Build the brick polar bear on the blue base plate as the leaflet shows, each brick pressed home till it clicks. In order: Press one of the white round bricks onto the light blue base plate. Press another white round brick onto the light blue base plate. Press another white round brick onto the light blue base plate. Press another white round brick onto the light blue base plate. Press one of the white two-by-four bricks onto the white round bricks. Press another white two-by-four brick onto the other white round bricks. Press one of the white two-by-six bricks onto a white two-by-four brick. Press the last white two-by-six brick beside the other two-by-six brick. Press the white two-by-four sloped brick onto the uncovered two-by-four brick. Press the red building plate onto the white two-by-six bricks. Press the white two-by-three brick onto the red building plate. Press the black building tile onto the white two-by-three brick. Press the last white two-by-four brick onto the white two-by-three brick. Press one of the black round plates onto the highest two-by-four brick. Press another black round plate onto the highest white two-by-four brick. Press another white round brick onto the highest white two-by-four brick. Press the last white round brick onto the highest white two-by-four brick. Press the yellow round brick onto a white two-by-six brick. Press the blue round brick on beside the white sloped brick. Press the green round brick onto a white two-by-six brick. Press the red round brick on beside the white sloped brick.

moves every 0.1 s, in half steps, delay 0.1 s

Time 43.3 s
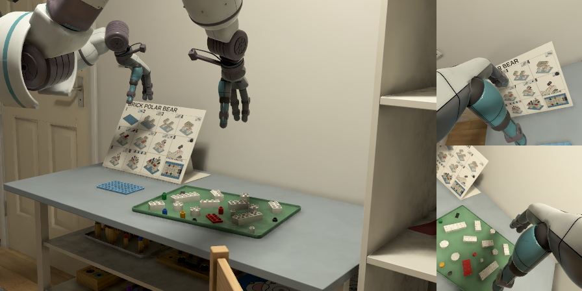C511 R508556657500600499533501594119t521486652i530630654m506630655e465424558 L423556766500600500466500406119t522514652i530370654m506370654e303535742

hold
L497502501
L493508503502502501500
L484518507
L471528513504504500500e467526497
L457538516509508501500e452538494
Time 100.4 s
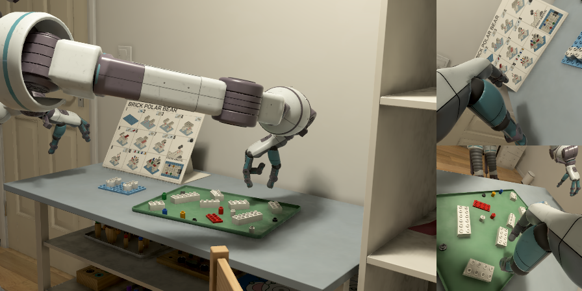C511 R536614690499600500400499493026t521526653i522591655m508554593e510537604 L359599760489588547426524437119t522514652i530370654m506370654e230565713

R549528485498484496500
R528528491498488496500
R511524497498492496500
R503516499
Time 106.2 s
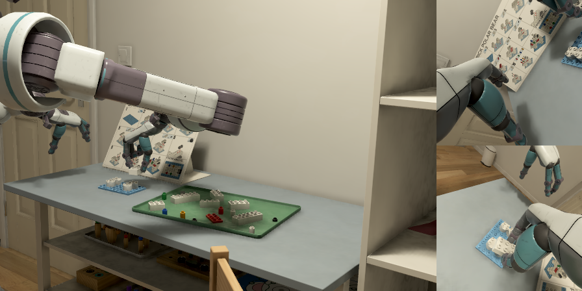C511 R421614736501600498408501539013t521535653i523580655m509556579e500548633 L359599760489588547426524437119t522514652i530370654m506370654e230565713

R418516535503514499500e473516549
R431518529503514499500e476516539
R445522521502514501500e481516528
R466524514502512501500
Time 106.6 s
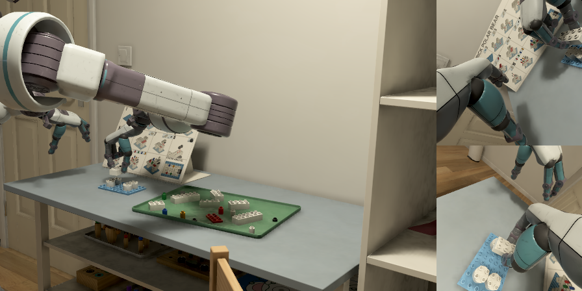C511 R406618742501600498412501548013t521535653i523580655m509556579e494551642 L359599760489588546426524437119t522514652i530370654m506370654e230565713

R483526509502508501500
R496520502
R500510500503502499500
R500502500
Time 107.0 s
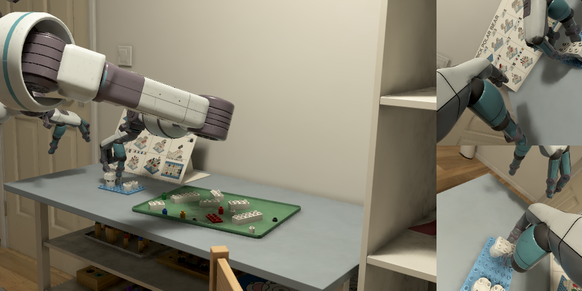C511 R403622743501600499414501552013t521535653i523580655m509556579e493554643 L359599760489588547426524437119t522514652i530370654m506370654e230565713

hold
hold
R501500498500502500500
R499500497500506500500
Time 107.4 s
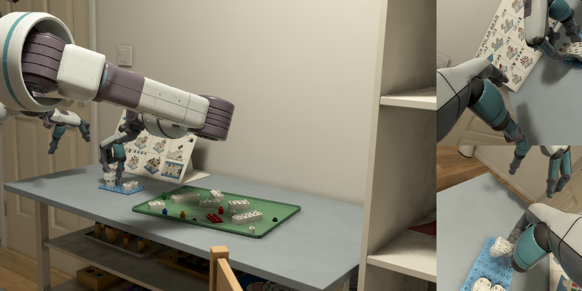C511 R403622743501600500415501552013t521535653i523580655m509556579e493554643 L359599760489588547426524437119t522514652i530370654m506370654e230565713

R499502497
R501504498
R502506501
R502506501
